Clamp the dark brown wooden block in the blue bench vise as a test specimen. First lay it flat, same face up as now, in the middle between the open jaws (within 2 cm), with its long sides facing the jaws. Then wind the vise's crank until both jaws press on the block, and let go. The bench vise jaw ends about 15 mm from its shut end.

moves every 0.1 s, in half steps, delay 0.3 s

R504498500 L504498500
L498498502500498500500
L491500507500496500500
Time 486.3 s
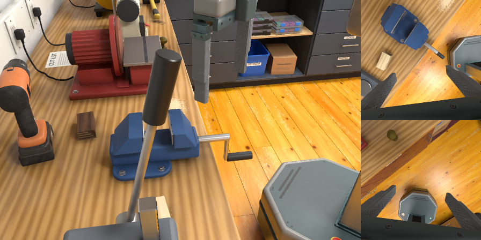C536 R536578566500600500561500579128e609510611 L517576383500600500561500579128e510511467

L471504517500490500500
L450510527500484500497
L425514539500476500500
L404520551500470502500
L391522558500466502500
L383524561500464502496
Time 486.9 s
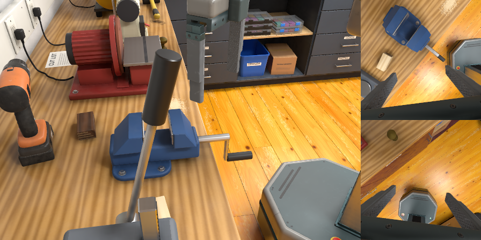C536 R536578566500600500561500579128e609510611 L513576385500600500557500582125e510513469

L379524563500464502500
L379524563500464502500
L379526563500462502500
L379524563500462502496
L377524564500462502500
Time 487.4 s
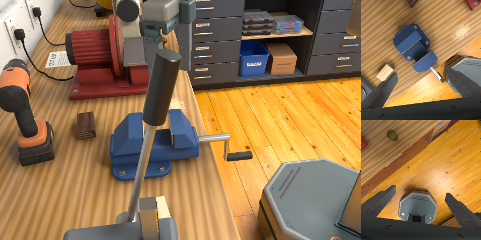C536 R536578566500600500561500579128e609510611 L491581396501600500537500593121e510521478

L377524564500462502500
L377524562500462504500
L379524561500462504496
L379528561502464504500
L383536561502464504500
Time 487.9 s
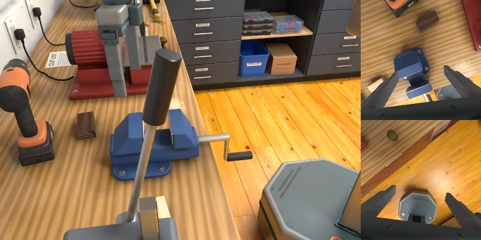C536 R536578566500600500561500579128e609510611 L463588411501600499507501600117e510529480

L393554554500468504500
L410578547500472504500
L433598534500478504500
L456606522
L475594512502492504500
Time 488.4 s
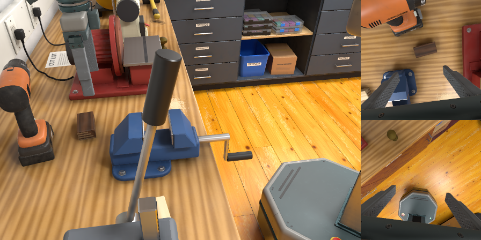C536 R536578566500600500561500579128e609510611 L441594422501600500484501599113e508533474

L490570505
L498540500
L502518500500500502500
hold
hold
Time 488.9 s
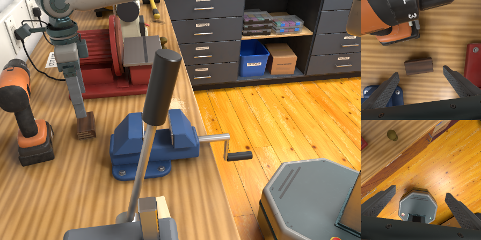C536 R536578566500600500561500579128e609510611 L431614427501600500474500597113e506544467

hold
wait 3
L506492499
hold
hold
L506496501
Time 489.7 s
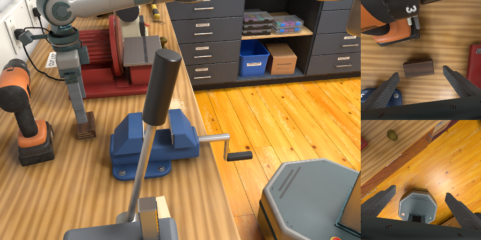C536 R536578566500600500561500579128e609510611 L430617427500600500474500597113e506545467

hold
hold
hold
L504504500
L504514500
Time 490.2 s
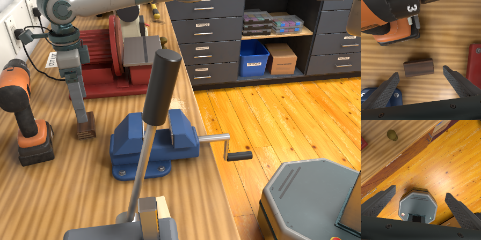C536 R536578566500600500561500579128e609510611 L431617427500600500474500597113e506545467

L504534498
L506552497
L506562497
L504562498
L504550500
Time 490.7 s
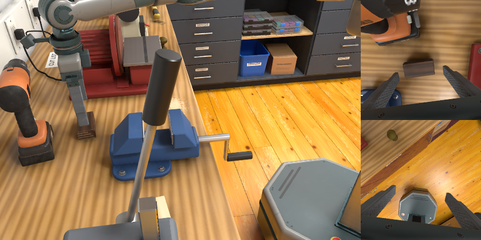C536 R536578566500600500561500579128e609510611 L431621427500600500474500597113e506548467

L504536500
L504518500
hold
hold
L504498500500500500460
